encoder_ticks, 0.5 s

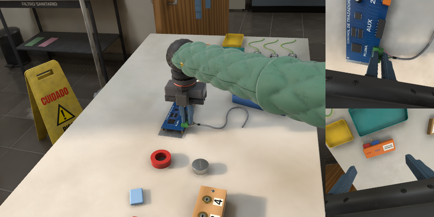R joints 106 28 -92 81 -78 97 -127, 883 -85 205, 0 0 -100, 0 100 0, 110. L joints 117 54 -122 100 103 -77 135, 794 378 36, 0 0 -100, -100 -9 0, 9. Torso joints 466. Camera 514 1069 607, 38 -73 -58, -91 -39 -10
3250,2364,1002,2964,1166,3155,607,110,3375,2664,656,3184,3221,1169,3584,9,466

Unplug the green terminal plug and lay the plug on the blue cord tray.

3252,2365,1002,2967,1166,3155,608,110,3381,2677,656,3207,3218,1165,3595,0,466
